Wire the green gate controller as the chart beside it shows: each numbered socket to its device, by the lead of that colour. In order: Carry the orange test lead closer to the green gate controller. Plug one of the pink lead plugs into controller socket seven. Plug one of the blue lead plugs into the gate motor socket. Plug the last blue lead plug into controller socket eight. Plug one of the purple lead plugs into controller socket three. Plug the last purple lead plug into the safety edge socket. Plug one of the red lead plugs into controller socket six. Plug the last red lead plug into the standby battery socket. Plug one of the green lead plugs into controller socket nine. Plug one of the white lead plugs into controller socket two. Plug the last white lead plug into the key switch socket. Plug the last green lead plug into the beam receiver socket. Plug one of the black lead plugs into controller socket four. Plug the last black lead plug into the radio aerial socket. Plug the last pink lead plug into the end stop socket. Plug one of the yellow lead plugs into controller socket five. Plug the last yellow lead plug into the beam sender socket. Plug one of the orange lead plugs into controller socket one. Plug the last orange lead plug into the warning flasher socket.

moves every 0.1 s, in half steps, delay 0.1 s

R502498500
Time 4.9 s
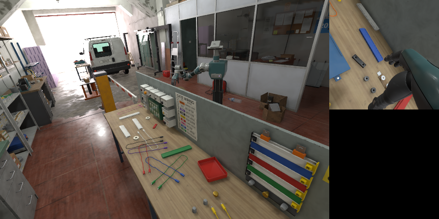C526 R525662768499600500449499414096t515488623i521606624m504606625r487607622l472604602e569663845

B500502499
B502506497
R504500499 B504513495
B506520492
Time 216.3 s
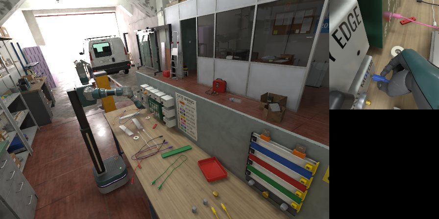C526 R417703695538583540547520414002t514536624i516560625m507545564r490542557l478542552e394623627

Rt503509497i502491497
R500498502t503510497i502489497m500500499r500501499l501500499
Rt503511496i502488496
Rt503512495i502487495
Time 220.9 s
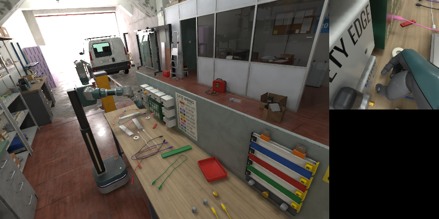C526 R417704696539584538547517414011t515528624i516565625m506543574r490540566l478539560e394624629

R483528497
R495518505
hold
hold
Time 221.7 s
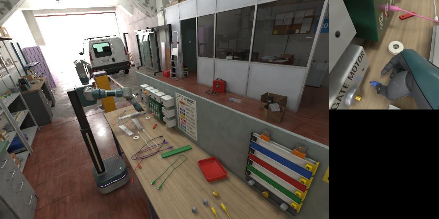C526 R413710694539582542549520415011t515528624i516565625m506543574r490540566l478539560e394627627

R472500493487492486500e496494525
R464500492485490482500e494496534
R466500494485490484500e493504530
R477502494490494490500i500501500
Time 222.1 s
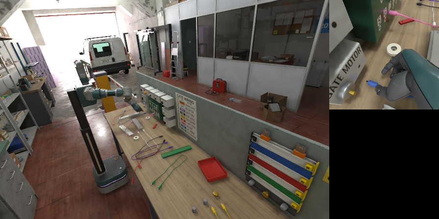C526 R409710693544581538554510417015t515525624i515568625m506544574r490540566l478539560e393627631

hold
hold
hold
R515520514500508500500t500502500i500498500
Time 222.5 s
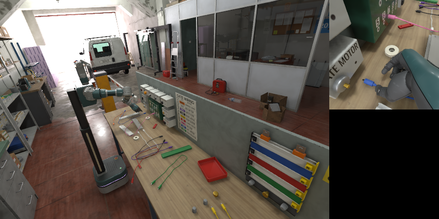C526 R406710692547581536557503418016t515525624i515569625m506544574r490540566l478539560e392627633

R529542525500514500500t501504499i501496499m500500499l500500499
R531558527500512500500t500502500i500498500m499500500l501500500
R524558520500508500500t500503499i500497499m500500499
R512538510t500506499i500494499m500500498r500501498l500501498
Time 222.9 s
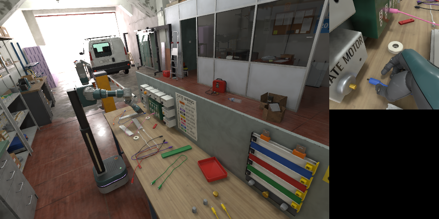C526 R412717695549581532551504414011t515528624i516566625m506543574r490540566l479539559e390633638

Rt500499500i499501500m500500501r499500500l500501500
Rt500497501r500500501
Rr500500501l500500501
hold
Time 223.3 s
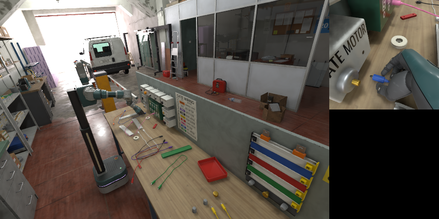C526 R413722697549581532550504413010t515529624i515565625m506543574r490540566l479540559e389637640

hold
R498500500
hold
R498502500
R498502500
R496504501
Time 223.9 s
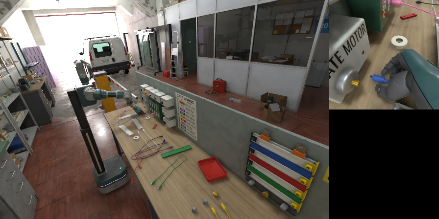C526 R414723697549581532550504413013t515527624i515566625m506543575r490540566l478539559e388637640

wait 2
R496502501500500500500
Rt500506500i500497500
hold
Ri500497500
Rt500504500i500496500
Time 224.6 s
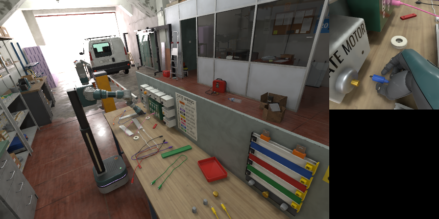C526 R414723696550581531550503413008t515531624i515565625m506543575r490540566l478539559e388637640

Rt500504500i500496500
Rt500504500i500495500
Rt500504500i500495500
Rt500501499i500498499
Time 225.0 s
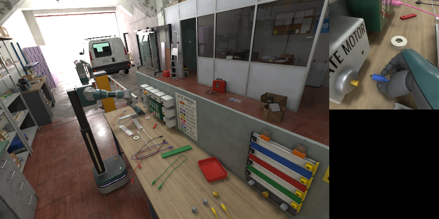C526 R414723696550581531550503413003t515535625i516563626m506543575r490540566l478539559e388637640

Rt500505498i500494498m500500499r500500499
Rt501510497i502490497m500500497r500500497l500500497
Rt501512497i502489497l501500497
Rm500500497r500500497
